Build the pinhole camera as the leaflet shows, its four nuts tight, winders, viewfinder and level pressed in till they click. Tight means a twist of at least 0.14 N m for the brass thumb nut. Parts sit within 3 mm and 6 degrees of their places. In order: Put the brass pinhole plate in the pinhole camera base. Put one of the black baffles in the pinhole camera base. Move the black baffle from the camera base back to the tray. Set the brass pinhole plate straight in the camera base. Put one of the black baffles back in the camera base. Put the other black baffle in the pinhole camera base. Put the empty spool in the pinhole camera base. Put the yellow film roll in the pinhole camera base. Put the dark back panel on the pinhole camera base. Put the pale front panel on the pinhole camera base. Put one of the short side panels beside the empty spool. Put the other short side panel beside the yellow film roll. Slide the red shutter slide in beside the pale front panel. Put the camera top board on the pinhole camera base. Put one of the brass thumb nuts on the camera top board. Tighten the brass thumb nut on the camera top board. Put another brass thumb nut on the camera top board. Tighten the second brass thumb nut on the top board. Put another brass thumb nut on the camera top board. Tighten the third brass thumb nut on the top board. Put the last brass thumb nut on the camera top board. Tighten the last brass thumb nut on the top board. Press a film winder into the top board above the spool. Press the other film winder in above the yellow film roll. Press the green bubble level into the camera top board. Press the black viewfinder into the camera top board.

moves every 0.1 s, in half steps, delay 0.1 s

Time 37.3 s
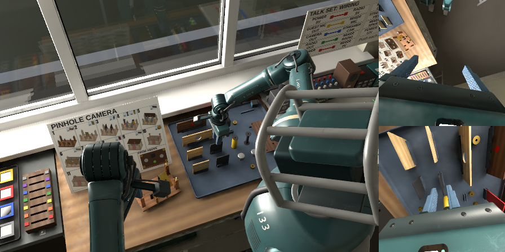C551 R526787461500600500468500595024e587689464 L466669322499600500472500404110e477648256

R500530500
R500528500
R500524500
R500516500
hold
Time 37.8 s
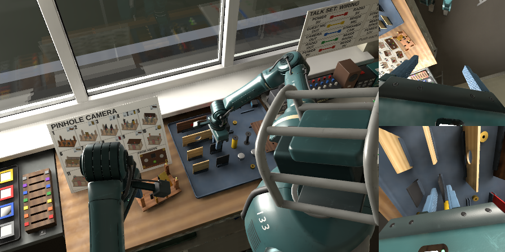C551 R526795461500600500468500595024e583692465 L466669322499600500472500404110e477648256

hold
R500498500500500500476
hold
hold
hold
hold
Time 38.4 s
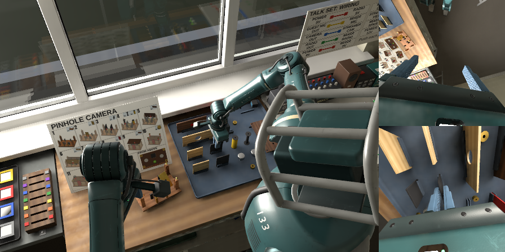C551 R526795462500600500468500595005e583692465 L466669322499600500472500404110e477648256

hold
hold
hold
R500478500
R499452498500502500500
R490428489500508500500
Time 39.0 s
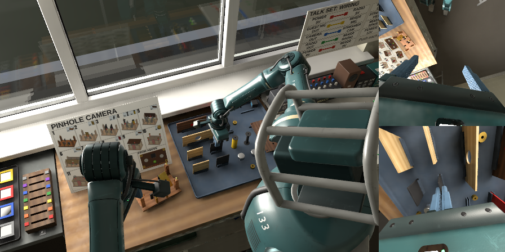C551 R526792462500600500468500595003e584691465 L466669322499600500472500404110e477648256

R481414474500514500500
R466416456499524498500
R453428442499534498500
R445444435499538498500e455502508
R443456434500538500500e441500506
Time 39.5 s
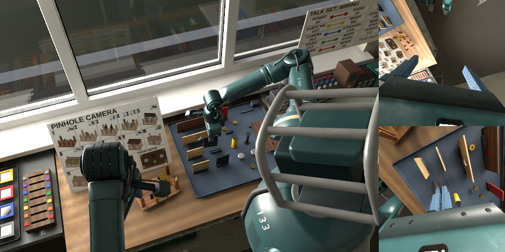C551 R516770449500600500492500600003e584688465 L466669322499600500472500404110e477648256

R441466435500540500500e431500504
R440474438500540500500
R437480441498540501500
R436484444498540501500
R436490448500538500500
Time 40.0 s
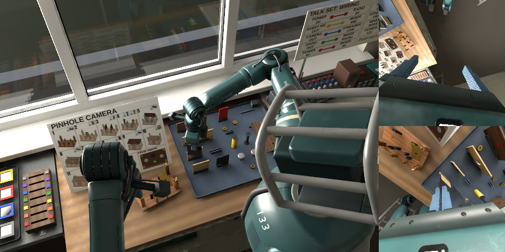C551 R501763435500600500525500597003e568689465 L466669322499600500472500404110e477648256

R431494451500538500500
R428498454500540500500
R429502456498540501500
R425508458498540501500
R422514461500538500500e422510461
